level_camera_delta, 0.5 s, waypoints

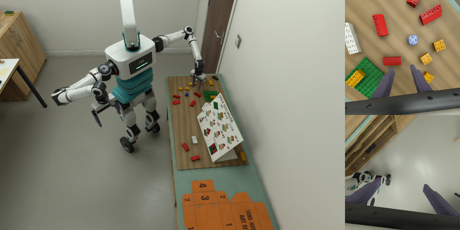R -362 1004 761, 0 100 0, -70 0 -71, 128. L 254 1263 1330, 1 100 0, -84 1 55, 49. Base. Camera 1336, 2 78 62, 100 -3 0

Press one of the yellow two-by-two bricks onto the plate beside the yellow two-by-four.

R500501501500500500500 L424522536500448501500 B500500500
